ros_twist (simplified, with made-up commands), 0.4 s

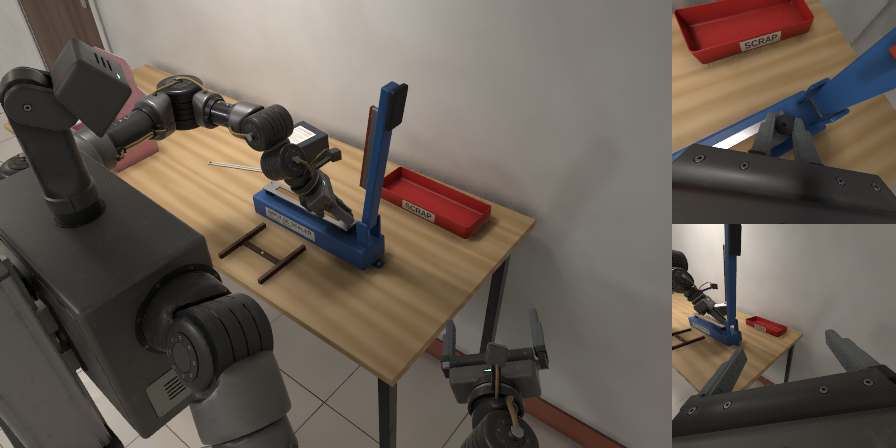R 399 -450 1030, 84 54 -7, 53 -78 32, 110. L 583 17 887, 48 -36 -80, -60 -80 0, 25. Base. Camera -124 -682 1683, 53 56 -64, 68 -73 -6

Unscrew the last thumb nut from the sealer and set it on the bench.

right_twist: {linear: {x: 0.000, y: 0.000, z: 0.000}, angular: {x: 0.00, y: 0.00, z: 0.00}}
right_gripper: {position: 0.110}
left_twist: {linear: {x: -0.061, y: -0.015, z: 0.032}, angular: {x: 0.00, y: 0.00, z: 0.00}}
left_gripper: {position: 0.000}
cmd_vel: {linear: {x: 0.000, y: 0.000}, angular: {z: 0.000}}
